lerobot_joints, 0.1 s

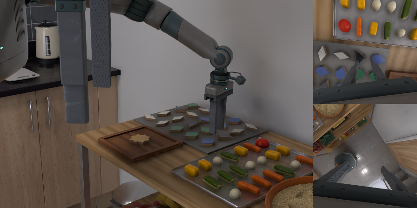R joints -2 119 8 125 118 -78 34, 405 -446 1331, 0 0 -100, 0 -100 0, 128. L joints 73 53 -106 65 93 -60 -18, 632 522 913, -1 -1 -100, -52 -85 1, 44. Torso joints 917. Base. Camera 521 -952 1487, -7 95 -32, 100 7 1
{"right_j1.pos": -2.0, "right_j2.pos": 119.4, "right_j3.pos": 8.1, "right_j4.pos": 124.7, "right_j5.pos": 117.7, "right_j6.pos": -78.0, "right_j7.pos": 34.4, "right_grip.pos": 100, "left_j1.pos": 73.4, "left_j2.pos": 52.6, "left_j3.pos": -105.6, "left_j4.pos": 65.5, "left_j5.pos": 93.3, "left_j6.pos": -60.1, "left_j7.pos": -18.1, "left_grip.pos": 35, "t1.pos": 917.0, "forward.pos": 0.0, "left.pos": 0.0, "turn_left.pos": 0.0}

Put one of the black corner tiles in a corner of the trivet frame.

{"right_j1.pos": -1.5, "right_j2.pos": 119.4, "right_j3.pos": 8.1, "right_j4.pos": 124.8, "right_j5.pos": 117.9, "right_j6.pos": -78.3, "right_j7.pos": 34.4, "right_grip.pos": 100, "left_j1.pos": 73.0, "left_j2.pos": 49.7, "left_j3.pos": -105.1, "left_j4.pos": 59.5, "left_j5.pos": 94.8, "left_j6.pos": -60.2, "left_j7.pos": -24.2, "left_grip.pos": 35, "t1.pos": 915.4, "forward.pos": 0.1, "left.pos": 0.1, "turn_left.pos": 0.0}
